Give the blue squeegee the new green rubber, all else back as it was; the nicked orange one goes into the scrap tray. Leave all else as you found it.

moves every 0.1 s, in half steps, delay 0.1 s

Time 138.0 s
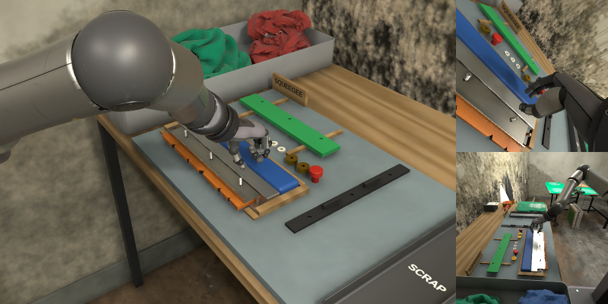C534 R505620428512599508582486555019t512523604i520555605m505555605r492534555e475536350

R398502552504500493500t501504499i500497499m500498499r499500500
R418504543503500494500t501512497i499493498m500494498r500500499e512492575
R441508530503500497500t500499500i500499500m500499500r500500501e507492562
R462510519t499494502i500502501m500502501
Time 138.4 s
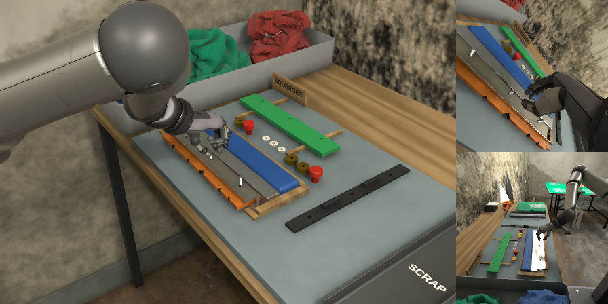C534 R488620436516598510582481554007t513531603i519551604m505551604r491534554e478537361

R480510509m500504502r500500501
hold
hold
hold
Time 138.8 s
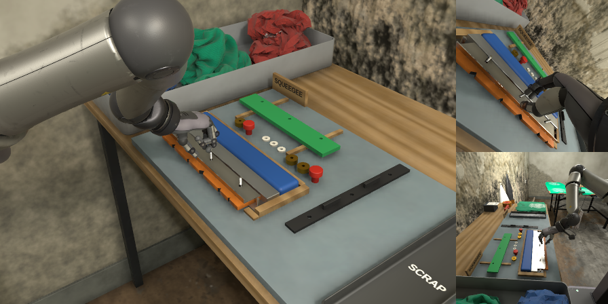C534 R483622439517598511582480554014t512526604i519552605m505553605r492534555e479536366

hold
R499498501
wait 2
R499506501
R499514501501500499500
R499524501
R497530503
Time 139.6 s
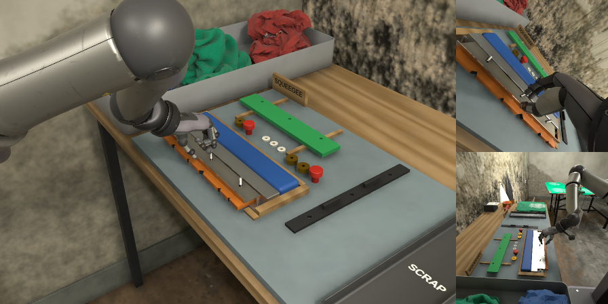C534 R483623439517598511582480554015t512525605i519552605m505553605r492534555e479537367

R497526503
R497520503t500505500i500496500m500496500
Rt500506500i500495500m500495500
R499506501t500506500m500495500
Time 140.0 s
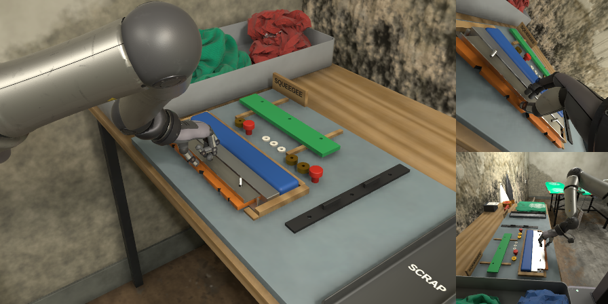C534 R483627439517598512582479554013t512526605i519552605m505552605r492534555e480540369

Rt500506500i500495500m500494500
Rt500505500i500495500m500495500
Rt500501500i500495500m500495500
Rt501508497i500497498m500497498
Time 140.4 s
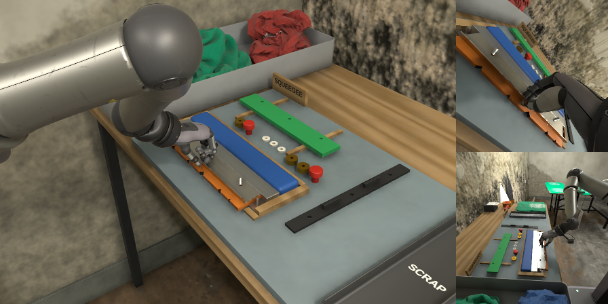C534 R483628439517598512582479554001t512532605i520546606m505546606r492534555e481541369

Rt503522489i498491495m499491494r500500498
Rt505534480i496486492m499486490
Rt506535478i496484491m499484489r500500497
hold
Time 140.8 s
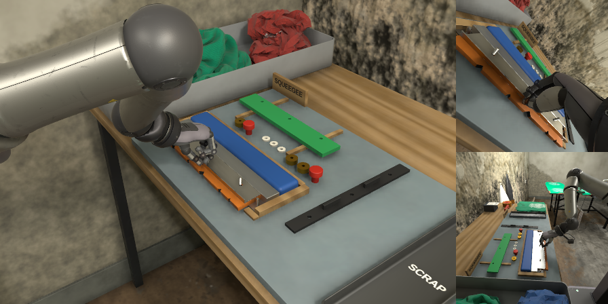C534 R483628439517598512582479554000t512535604i521544605m505544605r492534554e481541369

R499496501r500500498
R499492501r500500498
R499486501t506533479i496484491r500500498
R499480501
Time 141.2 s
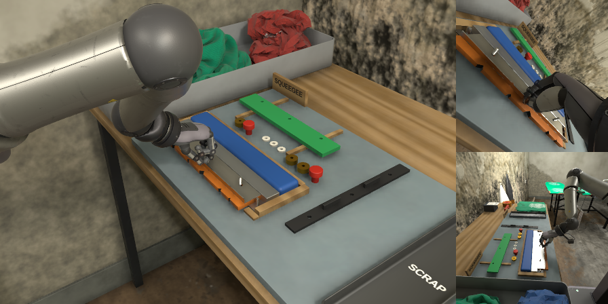C534 R483628439517598512582479554000t512536604i519544604m504544604r492534551e481541369

R499474501r500500498
R499470501
R497466503
R497466503i495483491r500501498
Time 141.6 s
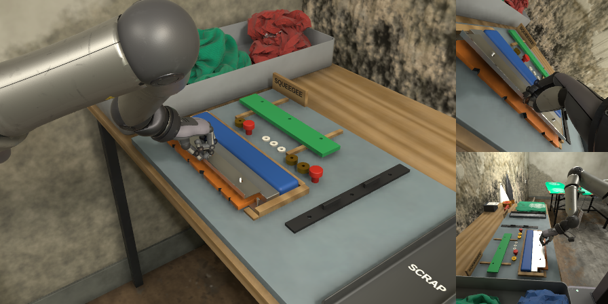C534 R483624439517598512582479554000t512536603i521544605m504544604r492534549e480538367

R499474501
R497484500
hold
Rt505532480r500501499
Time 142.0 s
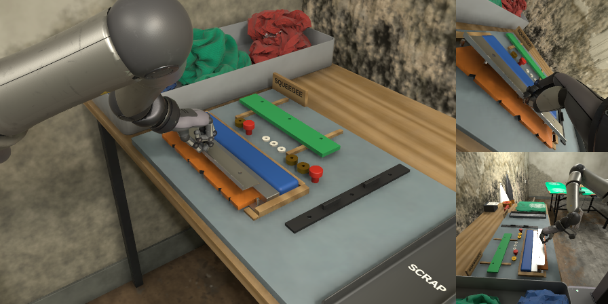C534 R483620439517598512582479554000t512536603i520544605m504544604r492535547e478536366

hold
hold
R510494493499508499500
R525488482499518499500
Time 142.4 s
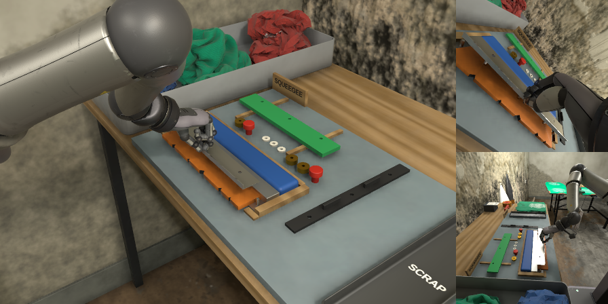C534 R483620439517598512582479554000t512536603i520544605m504544604r492536547e478535366

R546488466500532500500
R565492452500544500500
R582494440501556499500
R593496431501564499500
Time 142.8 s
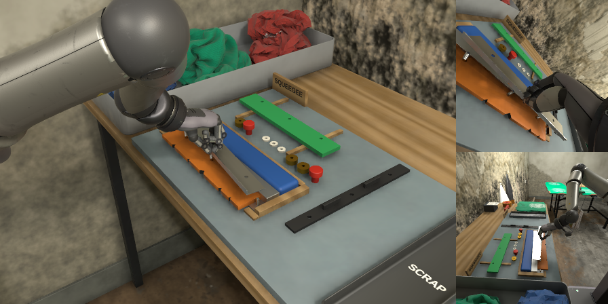C534 R490619434519598509589479541000t512536603i520544605m504544604r492536547e478535363

R600496427501568499500
R603498424500570500500
R603496424500572500500
R603496424499572499500
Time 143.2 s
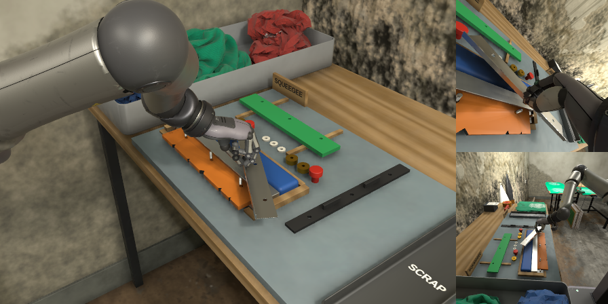C534 R506618423521598502598479507000t512536603i520544605m504544604r492536547e478536359

R603496424499572499500
R603496424500570497500
R603496424501570499500e510522513
R603496424501570499500e513528518
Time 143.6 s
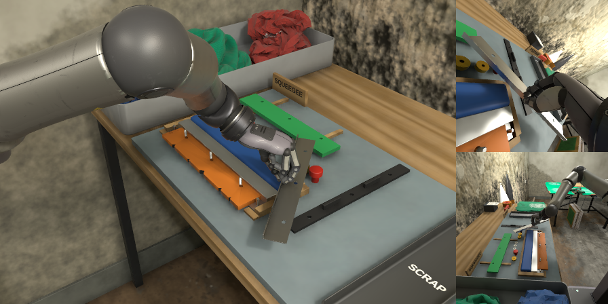C534 R523618410520598493592479467000t512536603i520544605m504544604r492536547e479538359

R603496424500570500500e516532527
R600498427500568500500e518536536
R588510437499560499500
R570524450500548497500
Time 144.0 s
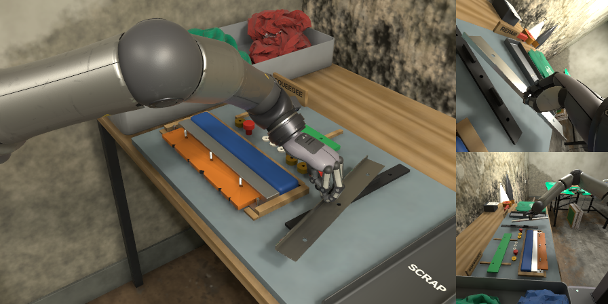C534 R540618397515598487573480434000t512536603i520544605m504544604r492536547e481543363

R543536469500530497500
R521540484500516497500
R503536497t505531481i496482490m499483489
R496530504
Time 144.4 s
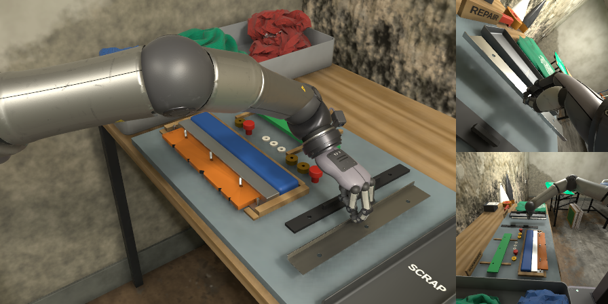C534 R550624391513598484557479420000t512536603i520544605m504544604r492536547e483550369

R492524509
R490520510
R492516509
R493512507500500500500t503525487i497486493m499487492
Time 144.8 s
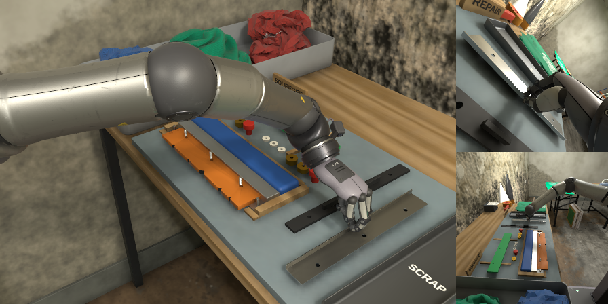C534 R549629391513598483556479420000t512536603i519544605m505544605r492536547e484552371

Rt501509497i499495498m500495498
Rt500499500i500501500m500501500
Rt500498500i499503500m501502500
Rt500498500i500503500m500503500
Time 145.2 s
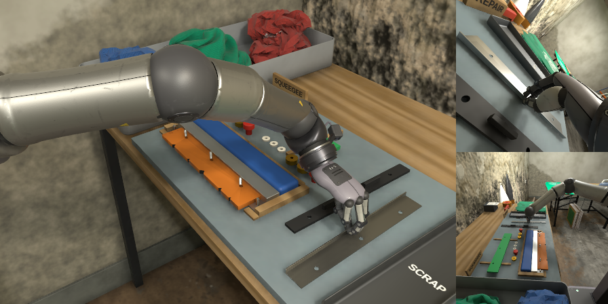C534 R549631392513598484556479420000t512534604i520545605m505545605r492536547e484553372

Rt500497500i500504500m500504500
Rt500493500i500506500m500506500r500499504
Rt501494500r500498506
Rr500498507
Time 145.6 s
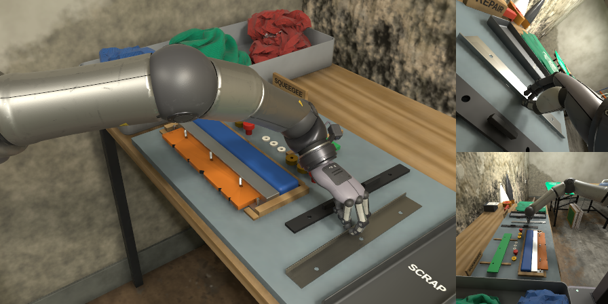C534 R549631392513598484556479420006t512531604i520549605m505550605r492535547e484553372

hold
Rr500500503
R497486500
R497474500
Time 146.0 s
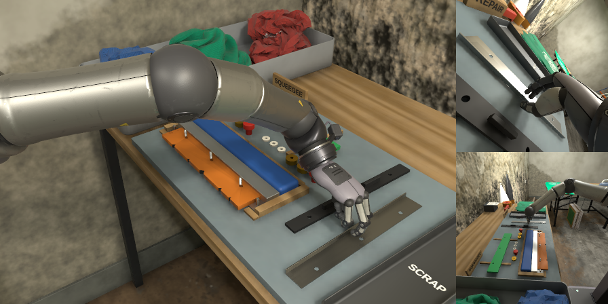C534 R549631392513598484556479420013t513527604i520553605m505553605r492534554e484553372

R497460500r500500501
R497452500t500499500e495478485
R499450501e495480485
R499452501
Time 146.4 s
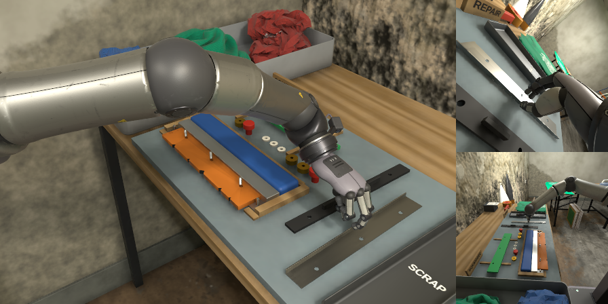C534 R549626392513598483556479420014t513526604i520553605m505553605r492534555e483550371

R497468500
hold
R497492500
hold
